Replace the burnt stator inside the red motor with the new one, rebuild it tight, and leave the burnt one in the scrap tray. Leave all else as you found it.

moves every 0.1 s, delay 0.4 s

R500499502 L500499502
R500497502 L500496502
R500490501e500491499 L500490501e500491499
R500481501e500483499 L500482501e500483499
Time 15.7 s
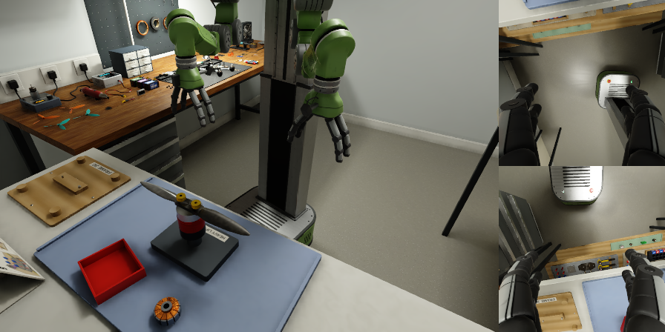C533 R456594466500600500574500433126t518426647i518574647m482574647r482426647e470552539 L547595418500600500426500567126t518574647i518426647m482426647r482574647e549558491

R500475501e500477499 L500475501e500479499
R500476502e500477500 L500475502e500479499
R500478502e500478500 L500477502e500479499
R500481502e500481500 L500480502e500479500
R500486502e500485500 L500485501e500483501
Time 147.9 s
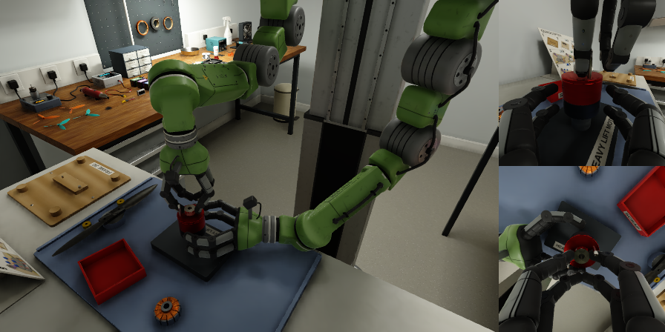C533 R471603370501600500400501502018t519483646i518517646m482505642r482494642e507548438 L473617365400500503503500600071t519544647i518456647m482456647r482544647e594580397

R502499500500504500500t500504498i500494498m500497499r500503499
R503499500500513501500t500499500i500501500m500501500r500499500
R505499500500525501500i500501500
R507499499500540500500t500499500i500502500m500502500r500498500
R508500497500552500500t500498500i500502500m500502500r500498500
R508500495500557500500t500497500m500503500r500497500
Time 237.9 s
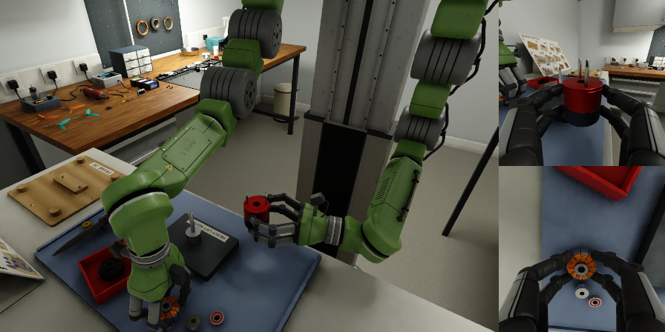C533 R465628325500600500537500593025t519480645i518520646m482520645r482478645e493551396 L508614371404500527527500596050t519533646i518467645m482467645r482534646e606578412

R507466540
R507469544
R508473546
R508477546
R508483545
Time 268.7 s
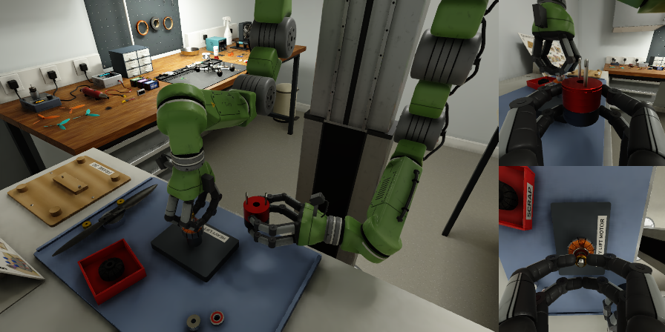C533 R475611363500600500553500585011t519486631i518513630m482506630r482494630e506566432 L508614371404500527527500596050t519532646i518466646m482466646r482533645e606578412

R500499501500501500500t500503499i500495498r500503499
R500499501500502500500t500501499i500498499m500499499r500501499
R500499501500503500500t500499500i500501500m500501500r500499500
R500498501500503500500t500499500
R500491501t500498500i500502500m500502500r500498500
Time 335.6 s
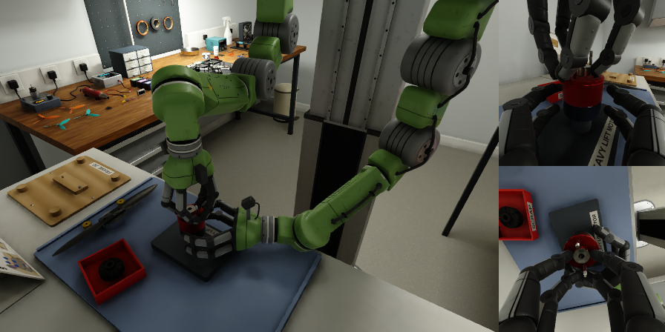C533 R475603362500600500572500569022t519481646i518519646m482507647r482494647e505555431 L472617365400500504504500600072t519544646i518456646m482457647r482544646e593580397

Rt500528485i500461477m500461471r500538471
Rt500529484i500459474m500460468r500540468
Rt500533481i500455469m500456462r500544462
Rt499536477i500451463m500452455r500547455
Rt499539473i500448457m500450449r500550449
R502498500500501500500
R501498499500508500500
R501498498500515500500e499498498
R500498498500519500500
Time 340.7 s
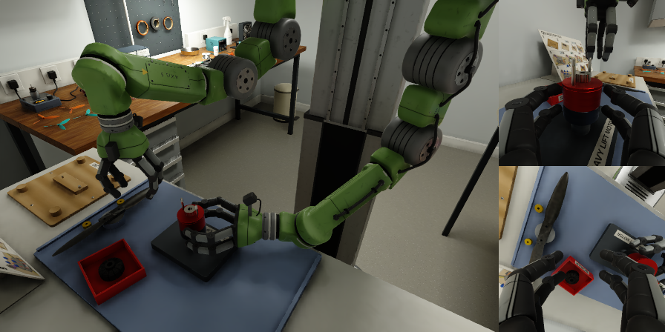C533 R438599377500600500600499491054t518465647i518535647m482535647r482465646e491554430 L473615365400500504504500600064t518540647i518460647m482460647r482541647e595580398

R485526507500510501500
R494519503500505501500
R500510501
hold
hold
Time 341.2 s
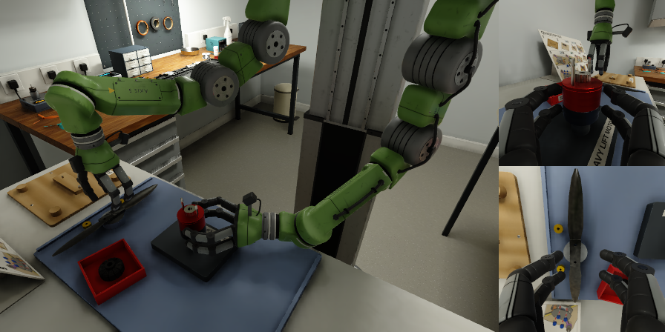C533 R418614385501600500587499451054t518465647i518535647m482535647r482465646e480558429 L473615365400500504504500600064t518540647i518460647m482460647r482541647e595580398

hold
R500505500500499500500
R500511499500498500500
R500514499
R501514499
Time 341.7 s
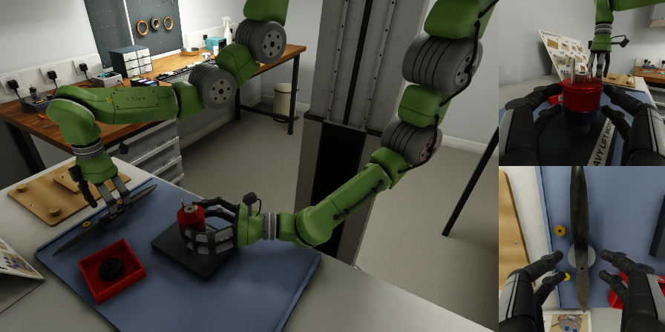C533 R416619386500600500585500447054t518465647i518535647m482535647r482465646e480559429 L473615365400500504504500600064t518540647i518460647m482460647r482541647e595580398

R502513501
R502511501
R501508501
R501505500
R501503500
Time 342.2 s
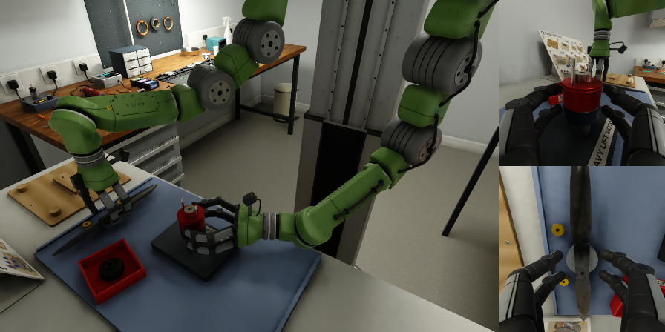C533 R415625385500600500586500448054t518465647i518535647m482535647r482465646e479560429 L473615365400500504504500600064t518540647i518460647m482460647r482541647e595580398

hold
hold
hold
Rt500506500i500494500m500494500r500505500
Rt500511500i500489500m500489500r500511500
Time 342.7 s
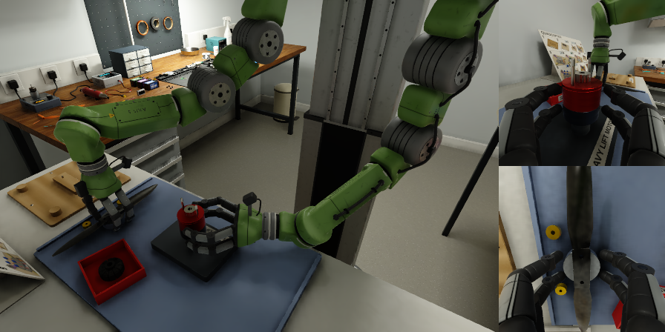C533 R415630385500600500586500448054t518465647i518535647m482535647r482465646e479561429 L473615365400500504504500600064t518540647i518460647m482460647r482541647e595580398

Rt500511500i500489500m500488500r500512500
Rt500503499i500495499m500494499r500506499
Rt500507497i500488496m500489496r500510497
Rt500509496i500486495m500487495r500512496
Rt500510497i500486496m500487496r500513496
Rt500511497i500485496m500486496r500515496
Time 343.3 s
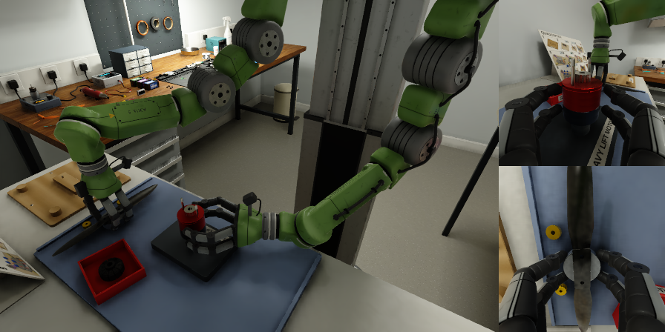C533 R415630385500600500586500448042t518471647i518529647m482529647r482472647e479561429 L473615365400500504504500600064t518540647i518460647m482460647r482541647e595580398

Rt500512497i500483495m500484496r500517495
Rt500513497i500482495m500483495r500518495
hold
hold
hold
R501498500
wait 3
R502491500
R502484500500499501500
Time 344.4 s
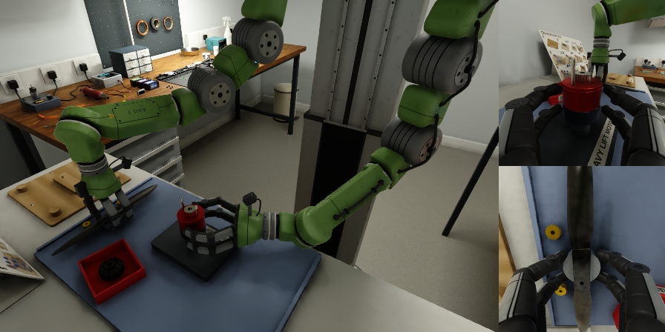C533 R415630385500600500586500448039t519472646i518528646m482527646r482472646e479561429 L473615365400500504504500600064t518540647i518460647m482460647r482541647e595580398

R505475498500496501500
R511469497500493500500
R517467495500488500500
R522470493500484500500
R524473491500482499500e511490500 Le499500500
R525476491500482499500
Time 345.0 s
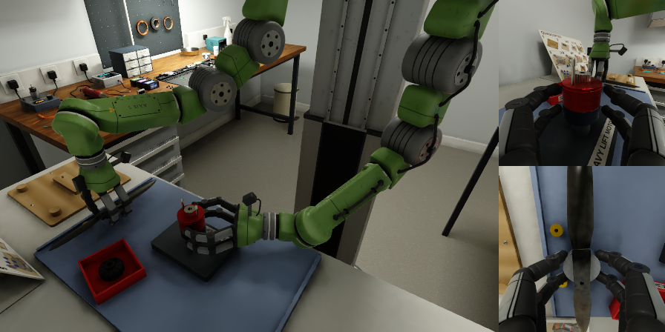C533 R416624385499600500587501450039t519472646i518528646m482527646r482472646e480560429 L473615365400500504504500600064t518540647i518460647m482460647r482541647e595580398

R525479491501482500500
R524482491501481500500
R524483491500481499500
R525484492500482499500
R525485492500482500500
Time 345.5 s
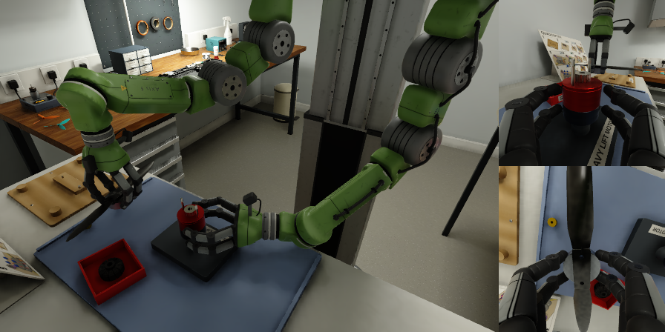C533 R427609381499600499597500476039t519472646i518528646m482527646r482472646e486557430 L473615365400500504504500600064t518540647i518460647m482460647r482541647e595580398

R525486492500482500500
R525487491500482499500
R524488492500482499500
R524489492500482500500
R524489492500481500500
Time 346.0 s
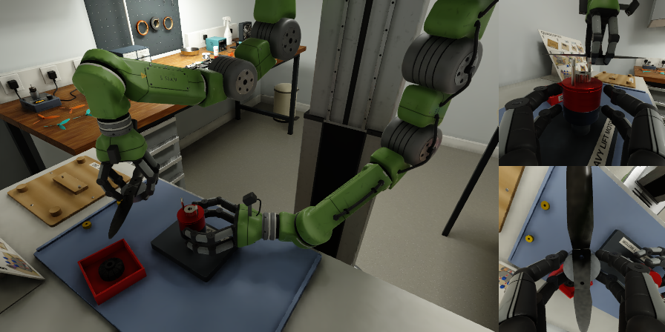C533 R439600377499600500599501511039t519472646i518528646m482527646r482472646e493554431 L473615365400500504504500600064t518540647i518460647m482460647r482541647e595580398

R524489491500481500500
R524490491500482500500
R525492492500482499500
R525492492500482499500
R524492492500482500500
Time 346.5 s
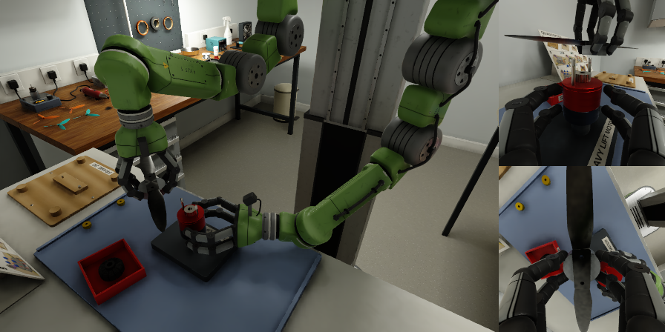C533 R451595373499600500591501540039t519472646i518528646m482527646r482472646e498551432 L473615365400500504504500600064t518540647i518460647m482460647r482541647e595580398

R523494492500483500500
R520498494500485500500
R515500496500489499500
R508500498500494499500
hold
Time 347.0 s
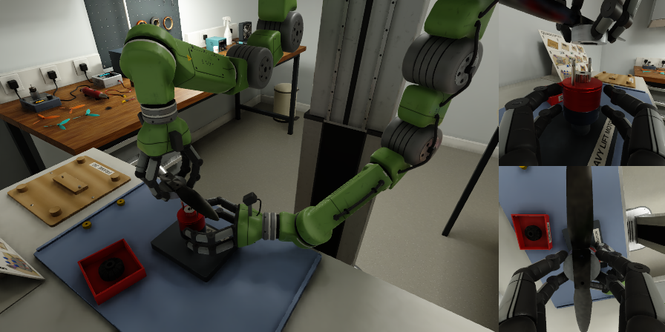C533 R465590368500600500570500572039t519472646i518528646m482527646r482472646e503548432 L473615365400500504504500600064t518540647i518460647m482460647r482541647e595580398

hold
hold
Ri501481495m501484496r501518495
hold
R501500501i501481495m501484496r501518495
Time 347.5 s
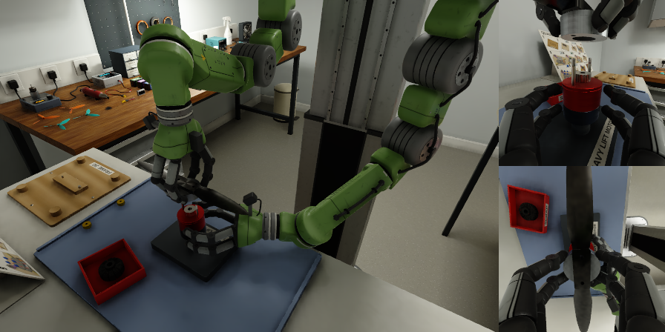C533 R472590365500600500556500583039t519472646i518528646m482527646r482472646e505547432 L473615365400500504504500600064t518540647i518460647m482460647r482541647e595580398

Rt499512496i501481494m501483495r501517494
Ri501481494m501483495r501517494
Ri501481494m501483495r501517494
Ri501481494m501483495r501517495
Ri501481494m501483495r501517495
R501502501i501481494m501483495r501517495
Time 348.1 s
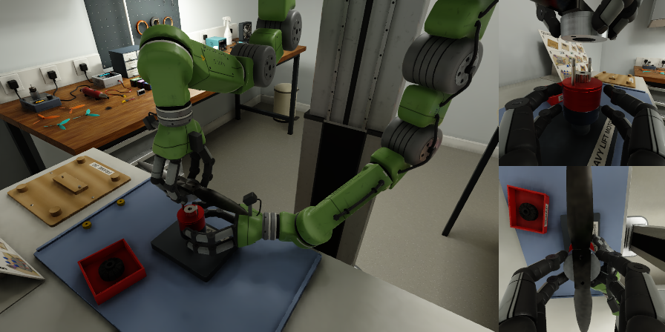C533 R471590365500600500557500582039t519472646i518528646m482527646r482473646e505547432 L473615365400500504504500600064t518540647i518460647m482460647r482541647e595580398

R501508501i501481494m501483495r501517495
R501511501500500501500i501481494m501483495r501517495
R501509500i501481494m501483495r501517495
R501507500i501481494m501483495r501517495
R500505501i501481494m501483495r501517495
R501504501i501481494m501483495r501517495
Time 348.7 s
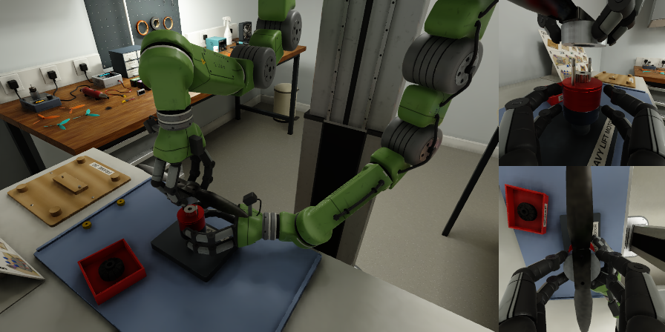C533 R471592366500600500557500582039t518472646i518528646m482527646r482473646e505548432 L473615365400500504504500600064t518540647i518460647m482460647r482541647e595580398

R501501501i501481494m501483495r501517495
Ri501481494m501483495r501517495
Ri501481494m501483495r501517495
Ri501481494m501483495r501517495
R501501501i501481494m501483495r501517495
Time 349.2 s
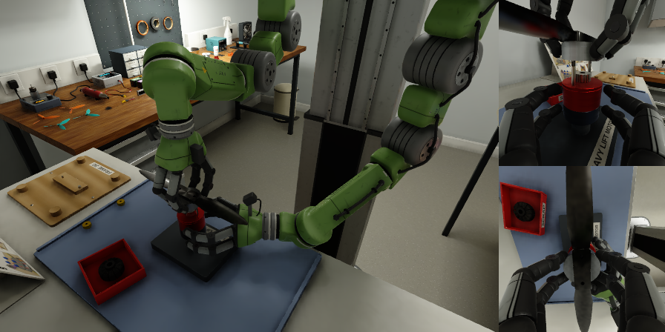C533 R471596365500600500557500582039t518472646i518528646m482527646r482473646e505550433 L473615365400500504504500600064t518540647i518460647m482460647r482541647e595580398

R501505501i501481494m501483495r501517495
R501508501i501481494m501483495r501517495
R501508501i501481494m501483495r501517495
R501507500i501481494m501483495r501517495
R501506500i501481494m501483495r501517495
R500506501i501481494m501483495r501517495
R500508501i501481494m501483495r501517495
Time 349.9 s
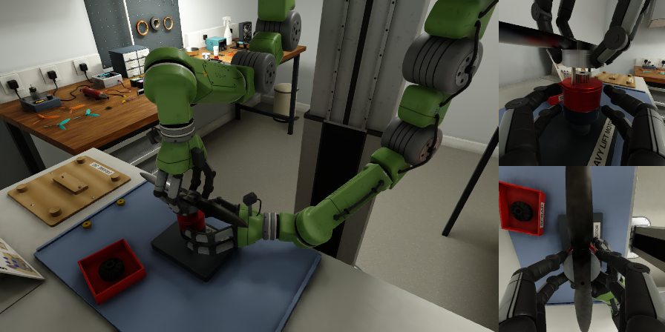C533 R471598365500600500557500582039t518472646i518528646m482527646r482473646e505552433 L473615365400500504504500600064t518540647i518460647m482460647r482541647e595580398

R501506501i501481494m501483495r501517495
R501502501i501481494m501483495r501517495
R501500501i501481494m501483495r501517495
Ri501481494m501483495r501517495
Ri501481494m501483495r501517495
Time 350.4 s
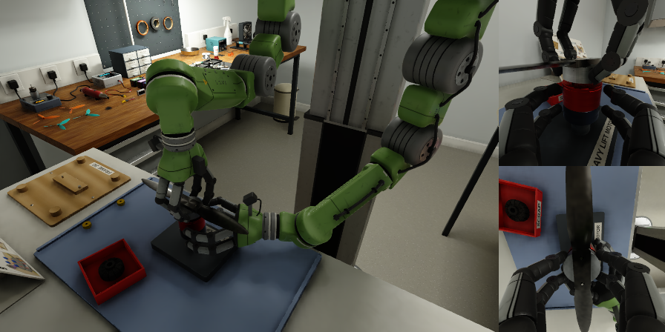C533 R471602365500600500557500582039t518472646i518528646m482527646r482473646e505554433 L473615365400500504504500600064t518540647i518460647m482460647r482541647e595580398

Rt500506499i501490498m501491498r501509498 Lt500495500i500505500m500505500r500495500
Rt500501500i500499500m500499500r500501500
Rt500499500i500501500m500501500r500499500 Lt500495500i500505500m500505500r500495500
Rt500499500i500502500m500502500r500499500 Lt500495500i500505500m500505500r500495500
R501495501t500498500i500502500m500502500r500498500 Lt500495500i500505500m500500499r500495500
R501490501i500502500m500502500 Lt500499500i500501500m500501500r500499500
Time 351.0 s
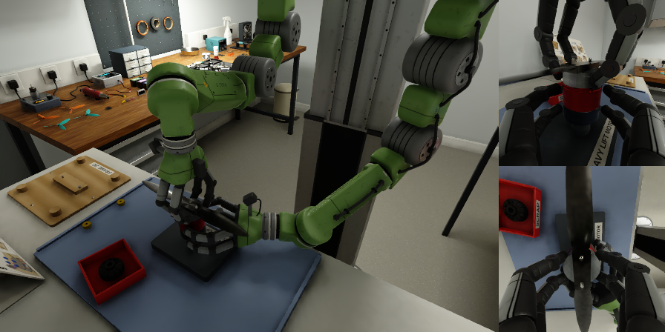C533 R471603365500600500557500582040t518472646i518528646m482528646r482472646e505554434 L473615365400500504504500600060t518537647i518462647m482462647r482539647e595580398

R501486501t500498500 Lt500487497i500519496m500521496r500481496
R500485500 Lt500474492i500537487m500539487r500463487
R500486500i500501500m500502500r500498500 Lt500465486i500549477m500550477r500452477
R501486501 Li500547478
R501489501t500499500i500501500 Lm500548478r500453478
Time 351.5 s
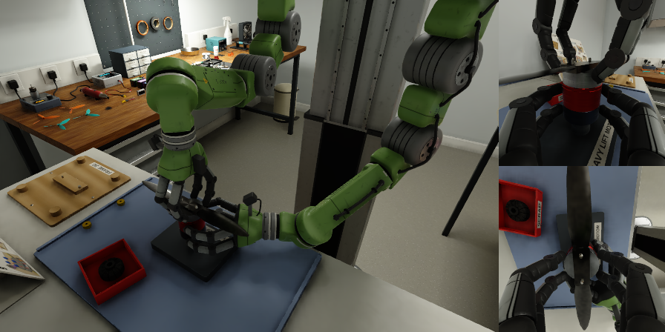C533 R471601366500600500557500582046t518469646i518531646m482531646r482470646e505553434 L473615365400500504504500600053t518534647i518465647m482463647r482535647e595580398

hold
hold
hold
R494495506499500499500t500505500i500495500m500495500r500505500
R484491512t500511500i500490500m500489500r500510500
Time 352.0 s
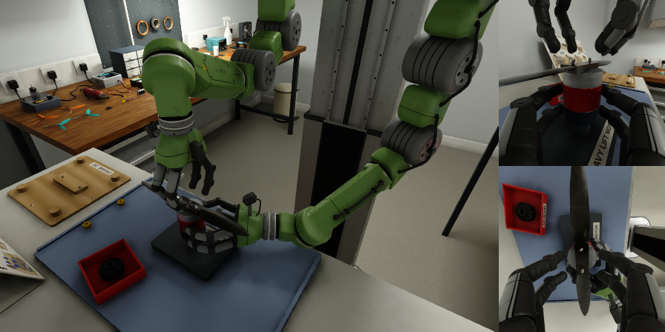C533 R471594365500600500557500582048t518468646i518532646m482532646r482468646e505550433 L473615365400500504504500600049t518532646i518467646m482466646r482533646e595580398

R472491520498499497500t500508499i500488498m500488498r500511498
R462493527498499496500t500500501i500499500m500499500r500500501
R456496531497499496500t500502501i500498501m500498501r500502501
R454500531497499497500t500509498i500488497m500488497r500512497
R454505531497499497500t500523491i500469487m500469487r500531487
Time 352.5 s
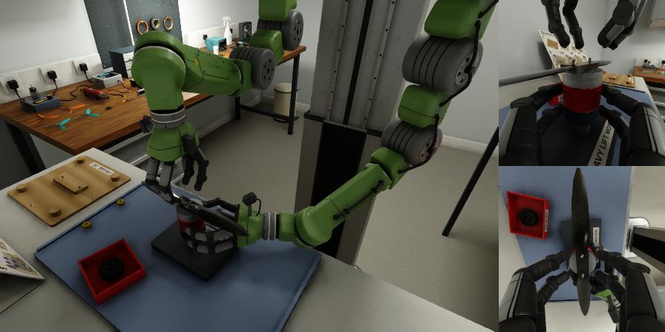C533 R466592368501600499557500582036t518474646i518527646m482526646r482474646e504549434 L473615365400500504504500600049t518532646i518467646m482466646r482533646e595580398

R456510531498499497500t500503499i500497499m500497499r500503499
R457515530498499497500t500493503i500510504m500510504r500490504
R459520528498499497500
R463528526498499497500m500509503
R467535523498499498500
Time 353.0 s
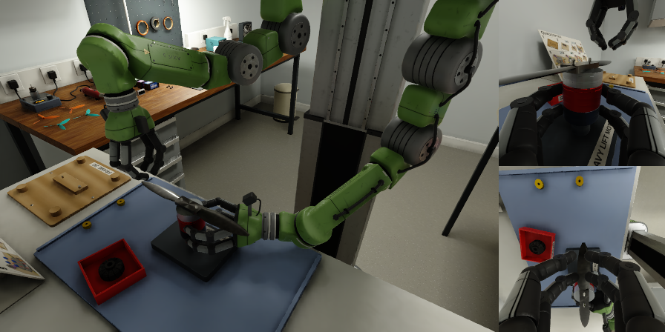C533 R442593384510599493555500584000t518490642i518506640m482506640r482493640e495546436 L473615365400500504504500600049t518532646i518467646m482466646r482533646e595580398

R476541517e482509502
R485543511499500500500
R493536506
R499525502
R502512500
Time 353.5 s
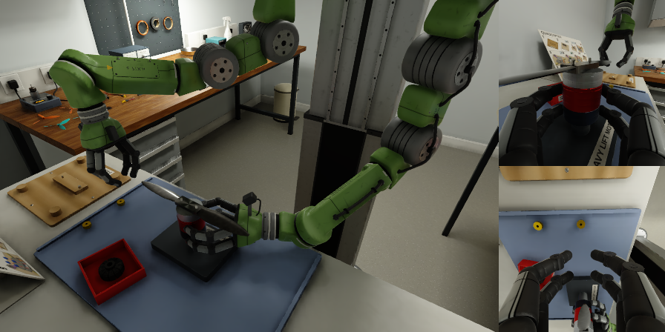C533 R421607397517598490553500585027t518478647i518521647m482522647r482478647e481548437 L473615365400500504504500600049t518532646i518467646m482466646r482533646e595580398

R502503499
hold
hold
hold
hold
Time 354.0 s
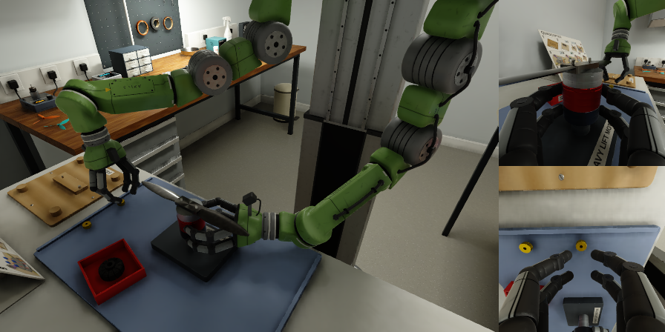C533 R418621399517598489553500585027t518478647i518521647m482522647r482478647e478553437 L473615365400500504504500600049t518532646i518467646m482466646r482533646e595580398

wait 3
R502504500
R502510500
R502512500
R501512500
R501509500
R502506500500500500500
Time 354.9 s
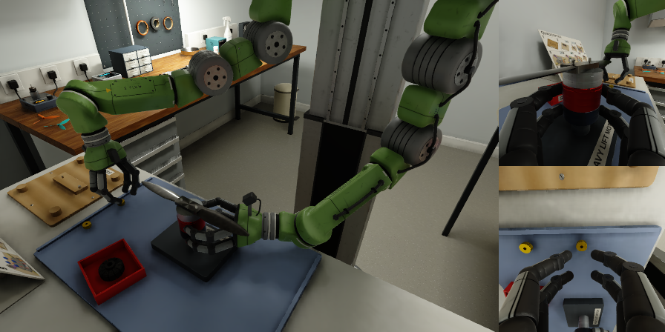C533 R418622399517598489553500585027t518478647i518521647m482522647r482478647e478553437 L473615365400500504504500600049t518532646i518467646m482466646r482533646e595580398

R501502500
hold
hold
hold
Rt500506500i500495500m500495500r500505500
